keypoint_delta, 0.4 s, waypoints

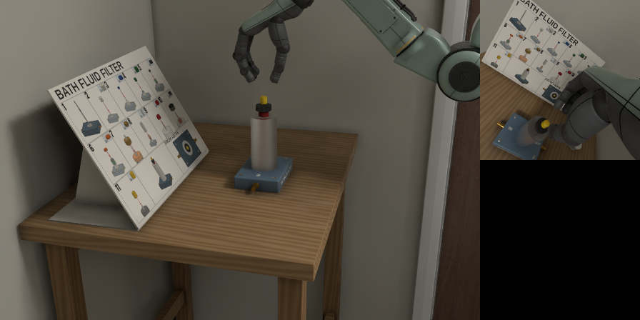R 40 283 1195, 0 100 0, -95 0 31, 32, tips 19 31 149, 27 81 149, 5 82 150, -16 82 145. Base. Camera 522, -1 37 93, 100 2 0

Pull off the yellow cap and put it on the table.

R503527496495500502506500498t500504500i500501500m500497500r500496500
